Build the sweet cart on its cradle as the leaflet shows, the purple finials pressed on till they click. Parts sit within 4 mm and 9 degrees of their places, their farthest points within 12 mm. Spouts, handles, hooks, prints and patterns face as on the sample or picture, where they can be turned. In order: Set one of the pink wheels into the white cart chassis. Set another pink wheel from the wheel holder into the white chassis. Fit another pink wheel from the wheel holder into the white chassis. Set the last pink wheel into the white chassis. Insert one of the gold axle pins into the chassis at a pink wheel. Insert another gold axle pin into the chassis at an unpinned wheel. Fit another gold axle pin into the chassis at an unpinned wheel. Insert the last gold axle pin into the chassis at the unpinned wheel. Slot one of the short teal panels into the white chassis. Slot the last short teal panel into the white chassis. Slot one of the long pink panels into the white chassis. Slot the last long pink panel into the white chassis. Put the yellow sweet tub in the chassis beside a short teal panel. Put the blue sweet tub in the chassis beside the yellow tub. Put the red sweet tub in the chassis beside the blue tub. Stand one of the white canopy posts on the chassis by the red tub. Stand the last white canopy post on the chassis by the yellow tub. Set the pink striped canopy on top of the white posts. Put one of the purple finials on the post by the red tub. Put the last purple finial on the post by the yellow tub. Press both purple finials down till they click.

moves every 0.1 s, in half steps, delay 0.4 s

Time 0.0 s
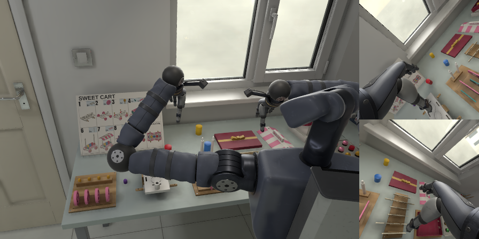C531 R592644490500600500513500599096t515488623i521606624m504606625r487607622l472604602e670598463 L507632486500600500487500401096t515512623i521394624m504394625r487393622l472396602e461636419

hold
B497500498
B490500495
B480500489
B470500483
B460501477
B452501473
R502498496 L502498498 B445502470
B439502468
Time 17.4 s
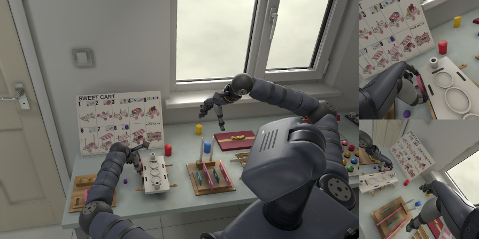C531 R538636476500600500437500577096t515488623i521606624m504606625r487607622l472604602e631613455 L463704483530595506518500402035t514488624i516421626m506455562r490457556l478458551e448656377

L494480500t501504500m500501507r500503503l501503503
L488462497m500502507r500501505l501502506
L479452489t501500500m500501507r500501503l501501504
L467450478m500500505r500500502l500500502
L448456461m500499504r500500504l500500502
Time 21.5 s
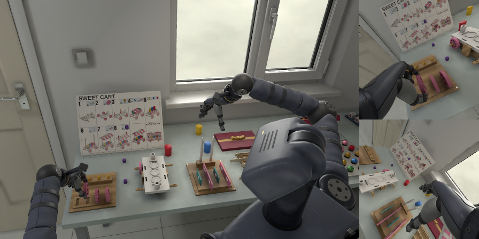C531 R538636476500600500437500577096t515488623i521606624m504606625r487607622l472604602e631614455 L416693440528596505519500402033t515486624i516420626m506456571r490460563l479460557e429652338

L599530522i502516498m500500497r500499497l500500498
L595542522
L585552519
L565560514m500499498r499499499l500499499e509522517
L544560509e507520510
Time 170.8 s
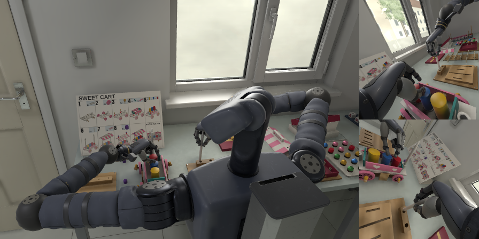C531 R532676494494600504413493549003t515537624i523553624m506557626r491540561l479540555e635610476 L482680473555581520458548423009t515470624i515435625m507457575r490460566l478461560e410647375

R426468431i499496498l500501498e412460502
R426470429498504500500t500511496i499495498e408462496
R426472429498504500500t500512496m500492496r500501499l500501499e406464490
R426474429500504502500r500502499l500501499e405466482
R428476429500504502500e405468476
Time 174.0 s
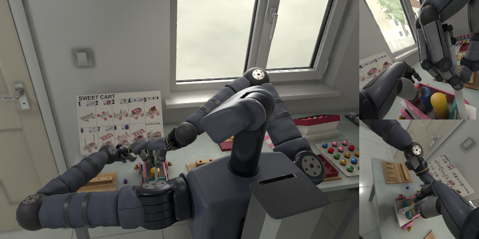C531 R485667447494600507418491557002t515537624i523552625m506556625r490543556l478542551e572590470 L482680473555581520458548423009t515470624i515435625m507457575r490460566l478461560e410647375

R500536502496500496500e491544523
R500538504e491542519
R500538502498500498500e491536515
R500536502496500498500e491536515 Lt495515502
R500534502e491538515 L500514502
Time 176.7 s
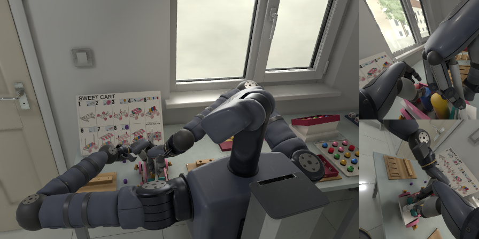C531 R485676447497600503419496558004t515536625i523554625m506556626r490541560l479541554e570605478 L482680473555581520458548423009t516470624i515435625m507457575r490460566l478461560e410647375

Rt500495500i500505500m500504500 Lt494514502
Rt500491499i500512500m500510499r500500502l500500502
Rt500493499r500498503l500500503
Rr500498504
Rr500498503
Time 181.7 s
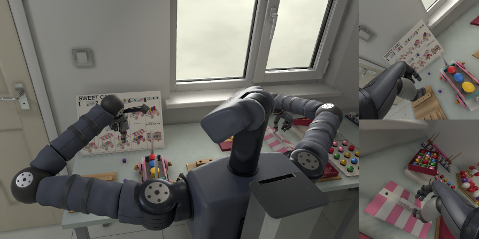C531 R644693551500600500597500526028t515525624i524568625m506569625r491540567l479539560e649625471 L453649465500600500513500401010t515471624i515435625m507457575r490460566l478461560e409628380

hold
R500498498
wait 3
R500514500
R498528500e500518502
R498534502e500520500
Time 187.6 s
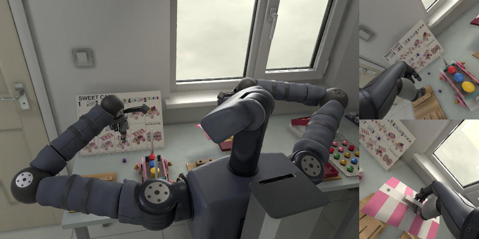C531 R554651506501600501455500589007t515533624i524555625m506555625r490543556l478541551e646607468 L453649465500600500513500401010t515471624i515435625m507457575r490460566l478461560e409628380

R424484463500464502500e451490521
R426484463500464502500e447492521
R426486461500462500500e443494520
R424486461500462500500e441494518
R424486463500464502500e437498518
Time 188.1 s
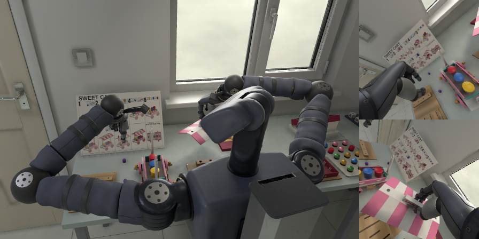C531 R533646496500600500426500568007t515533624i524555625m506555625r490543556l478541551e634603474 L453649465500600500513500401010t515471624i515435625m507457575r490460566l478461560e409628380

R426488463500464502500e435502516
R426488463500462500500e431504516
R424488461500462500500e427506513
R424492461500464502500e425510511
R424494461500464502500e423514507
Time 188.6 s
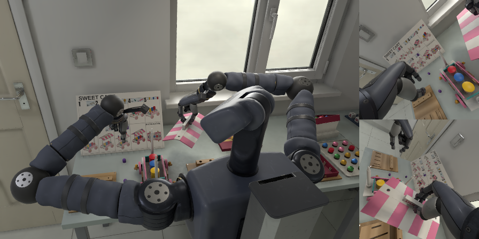C531 R513643486500600500408500539007t515533624i524555625m506555625r490543556l478541551e617601479 L453649465500600500513500401010t515471624i515435625m507457575r490460566l478461560e409628380

R426498463500462500500e420516505
R428504465500464500500e422518501
R442514470500470502500
R461528480500476502500t503517495
R481534491
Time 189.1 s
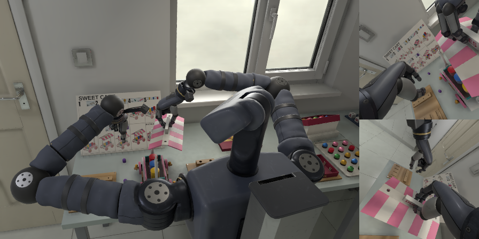C531 R492641476500600500400500504007t515533624i524555625m506555625r490543556l478541551e597603482 L453649465500600500513500401010t515471624i515435625m507457575r490460566l478461560e409628380

R496536498500496500500
R502522498
R502506500
hold
R500500500
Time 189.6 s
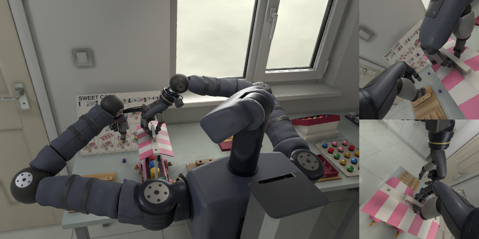C531 R480647470500600500401500483007t516533624i524555625m506555625r490543556l478541551e583609483 L453649465500600500513500401010t515471624i515435625m507457575r490460566l478461560e409628380

hold
R500506500500504502500
R498510500
R500514500500504500500
R500516500
R500510500
hold
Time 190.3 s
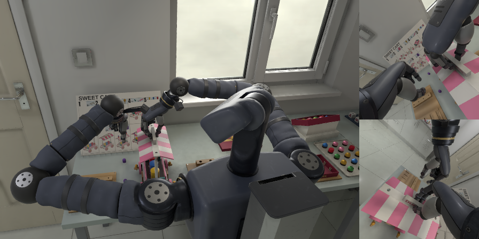C531 R480649470499600500401499484007t516533624i524555625m506555625r490543556l478541551e583611484 L453649465500600500513500401010t515471624i515435625m507457575r490460566l478461560e409628380

hold
R500492500
R500486500
R500484500
R502488498
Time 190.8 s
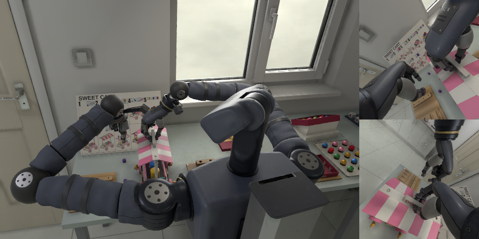C531 R480652470499600500401499485007t516533624i524555625m506555625r490543556l478541551e583612484 L453649465500600500513500401010t515471624i515435625m507457575r490460566l478461560e409628380

R502492498
hold
hold
R500500500
hold
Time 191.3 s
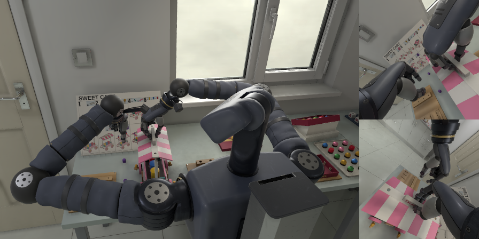C531 R480650470499600500401499485007t516533624i524555625m506555625r490543556l478541551e583611484 L453649465500600500513500401010t515471624i515435625m507457575r490460566l478461560e409628380

R500504500498498498500
R500508500
R500512500t502518494i497491497
R500514500500498500500
R502510500
hold
R500500500
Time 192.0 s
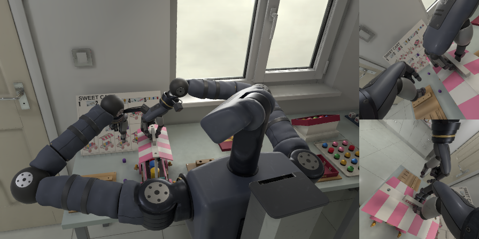C531 R480650470500600499401500484007t516533624i524555625m506555625r490543556l478541551e582612484 L453649465500600500513500401010t515471624i515435625m507457575r490460566l478461560e409628380

Re500492498
hold
hold
R500492500
R500486500
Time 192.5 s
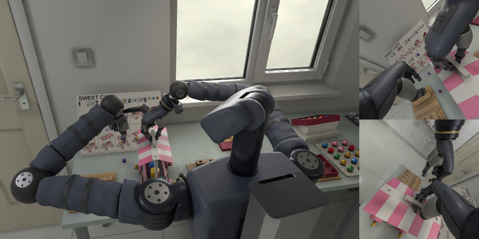C531 R480652470500600499401500484007t516533624i523555626m506555625r490543556l478541551e582613484 L453649465500600500513500401010t515471624i515435625m507457575r490460566l478461560e409628380

R500484498
R500486498
hold
hold
hold
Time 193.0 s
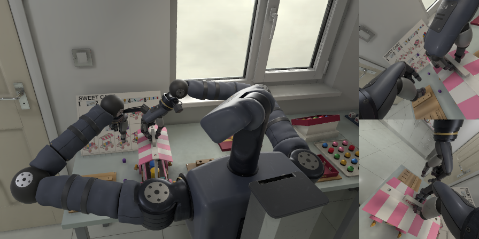C531 R480651470500600499401500484007t516533624i523555626m506555625r490543556l478541551e582611484 L453649465500600500513500401010t515471624i515435625m507457575r490460566l478461560e409628380

R502500500496498500500
R504502502494496502500
hold
R502504500
R500508498
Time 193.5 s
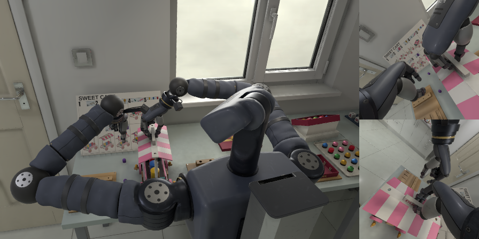C531 R480650470500600499401500484007t516533624i523555626m506555625r490543556l478541551e582611483 L453649465500600500513500401010t515471624i515435625m507457575r490460566l478461560e409628380

R500514498
R500510500
hold
hold
Rt501518494
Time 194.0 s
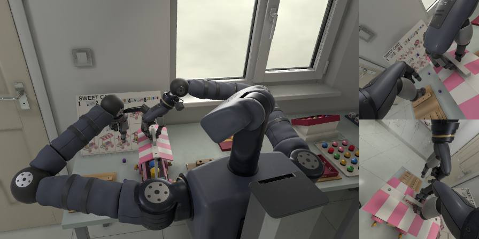C531 R481651470500600497402499482007t516533624i523555626m506555625r490543556l478541551e583613484 L453649465500600500513500401010t515471624i515435625m507457575r490460566l478461560e409628380

R500500500
R500508498500498500500
R498514498
R498516498
R498514498498498502500
hold
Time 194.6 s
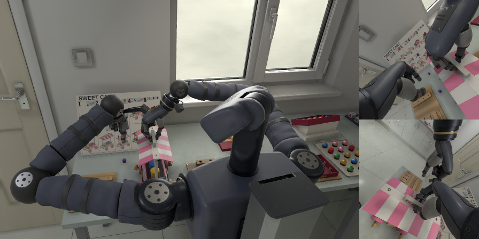C531 R481652470500600497402499482007t516533624i523555626m506555625r490543556l478541551e583614484 L453649465500600500513500401010t515471624i515435625m507457575r490460566l478461560e409628380

R500502500500500500500
hold
hold
Rt500509497i499495498m500496498 Lt500506500i500494500
R500500500500498500500t501500500i500500501m500499500
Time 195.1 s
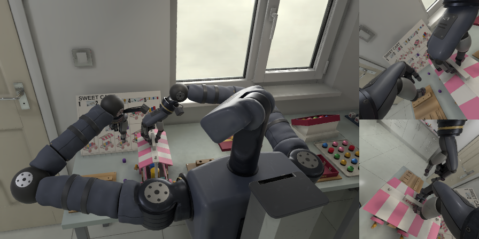C531 R480656470499600496402498480007t516533624i523555626m506555625r490543556l478541551e583616485 L453649465500600500513500401010t515471624i515435625m507457575r490460566l478461560e409628380

Rt500498500i500502500m500502500
Rt500497500i500503500m500503500
Rt500497500i500504500m500504500
R502496500500502500500t500494500i500510499m500508500r500499502l500499501 L500504500
R502478500t500497500i500508499m500507500r501497503l501497503 L498522502502506500500
R502460500t499500500i500505499r500498506l501498505 L496544504502512500500
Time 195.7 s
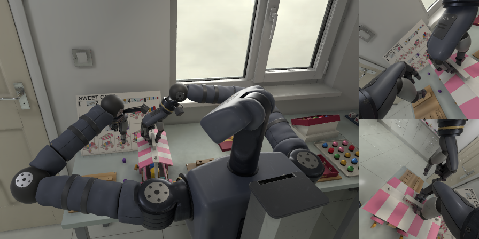C531 R480656470499600496402498480010t516531625i523556627m506556625r490543556l478541551e582616485 L453649465500600500513500401018t515476624i515430625m507457575r490460566l478461560e409628380

R510454507r500499504e506476494 L492570505502520500500
R521460519m500501500r500500503e518478497 L490588507502524500500
R542490541502498500500r500500502l500501503 L489594509502526500500
R558522558r500500502l500500504 L489596509504528500500
R568548564r500500502l500500503 L489598511504528500500
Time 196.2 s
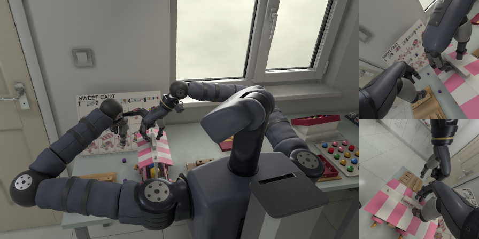C531 R480652470499600496402499481023t516527624i523566625m506564625r490540559l479539554e582614485 L453653465500600501508501400018t515477624i515430625m507457575r490460566l478461560e409630378

R568560566502500498500r500500502 L489596509504528500500
R566566564r500500502e564540508 L490594507504526500500
R566566564502498498500r500500502e562538504 L492586505504522498500
R566562562502498500500e556540502 L498566502502514498500
R562560560e550540499 L500544500500508500500
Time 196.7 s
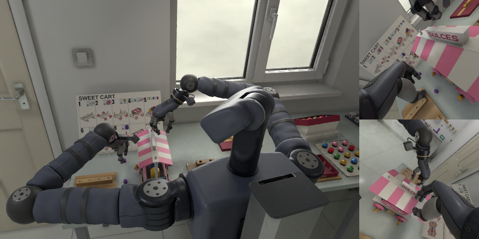C531 R492652481499600497402498480022t515528625i523566625m506565625r490540563l478539559e594617487 L450679468500600503484503401018t515477624i515430625m507457575r490460566l478461560e409637371

R551548547502500500500 L500522500
R534532532
R517516517
hold
hold
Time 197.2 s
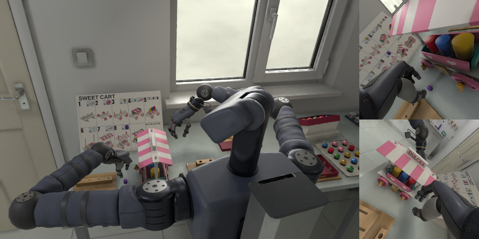C531 R510669498499600499402499479022t515528625i523566625m506565625r490540566l478539559e609628488 L448699469502600505467505406018t515477624i515430625m507457575r490460566l478461560e409641371

hold
L502514498
L502528498
L502534498500498498500
L502534500
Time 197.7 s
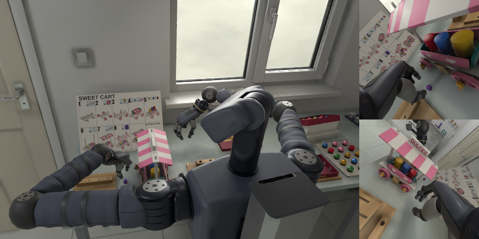C531 R515674503499600499402499479022t515528625i523566625m506565625r490540566l478539559e613631487 L448700469502600505467505406018t515477624i515430625m507457575r490460566l478461560e409641371

L502532500
L500526498
L500516498
hold
L500500500
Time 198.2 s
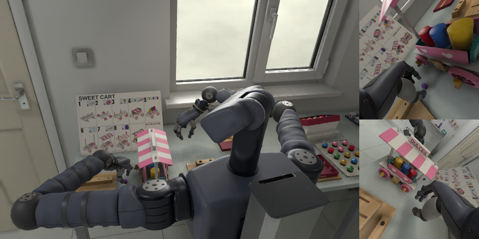C531 R514674503500600500402499479022t515528625i523566625m506565625r490540566l478539559e613631487 L448707469502600505468505406018t515477624i515430625m507457575r490460566l478461560e409643372

hold
Lt500495500i499504500
Lt500494500
Li500505500
Lt500495500i500505500
Lt500496500i500505500
Lt500496500i500505500
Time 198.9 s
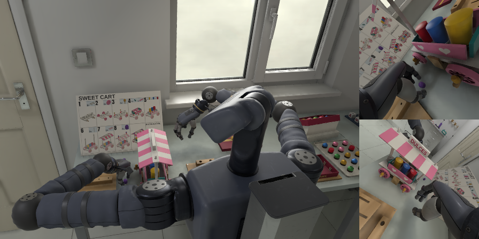C531 R515674503499600500402499479022t515528625i523566625m506565625r490540566l478539559e613631487 L448710469502600505468505406018t515476624i515430625m507457575r490460566l478461560e409644372

Lt500496500i501505500
Lt500495500i501506500
Lt500497499i500503499
Lt501493497i501507497m500500498r500500498l501500498
Lt502489496i502511496m500500497r500500497
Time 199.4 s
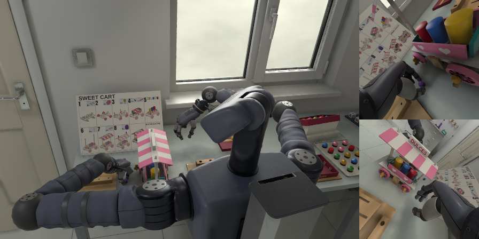C531 R514674503499600500402499479022t515528625i523566625m506565625r490540566l478539559e613631487 L448710469502600505468505406006t515468625i515437626m507457575r490460566l478461560e409644372

Ll501499497
Lt501489497m500500497r500500497
Lm500500497r500500497l501500498
Lm500500497l500500498
Lt502489497m500500497r500500497l500500498
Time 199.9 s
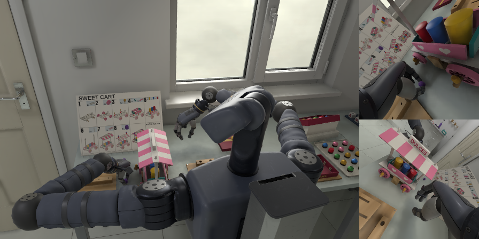C531 R514674503500600500402499479022t515528625i523566625m506565625r490540566l478539559e613631487 L448710469502600505468505406003t515467624i516440625m507457573r490460564l479461558e409644372

hold
L500496500m500500497r500499497l500499498
L500476500e498486498
L500454500m500500497r500499498l500499498
L502432502
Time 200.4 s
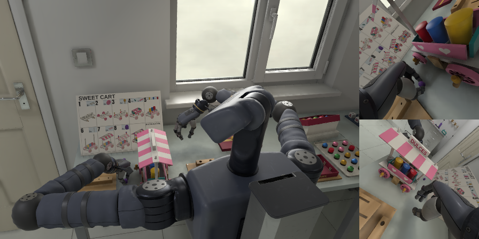C531 R515674503500600500402499479022t515528625i523566625m506565625r490540566l478539559e613631487 L448710469502600505468505406003t514466624i516440625m507457569r490460560l479460555e409644372

L506416504
L508404506m500499498r500499499l500499499
L513398509500502500500
L517396515
L523398519r499499499
